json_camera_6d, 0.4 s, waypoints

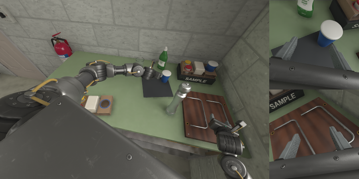R 513 182 609, 50 -27 82, 82 45 -35, 71. L 183 -135 829, 48 -15 87, 80 47 -37, 77. Base. Head 32 52. Camera 713, 0 -62 -79
{"right": {"position": [0.513, 0.182, 0.609], "rotation": [0.279, -0.850, -0.446, 0.819, 0.453, -0.352], "gripper": 0.071}, "left": {"position": [0.183, -0.135, 0.829], "rotation": [0.352, -0.871, -0.342, 0.804, 0.469, -0.366], "gripper": 0.077}, "base": [0.000, 0.000, 0.000], "head": [0.559, 0.907]}

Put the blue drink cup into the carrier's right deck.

{"right": {"position": [0.513, 0.182, 0.609], "rotation": [0.279, -0.851, -0.446, 0.819, 0.453, -0.352], "gripper": 0.072}, "left": {"position": [0.266, -0.158, 0.831], "rotation": [0.326, -0.876, -0.355, 0.821, 0.448, -0.353], "gripper": 0.091}, "base": [0.000, 0.000, 0.000], "head": [0.556, 0.906]}
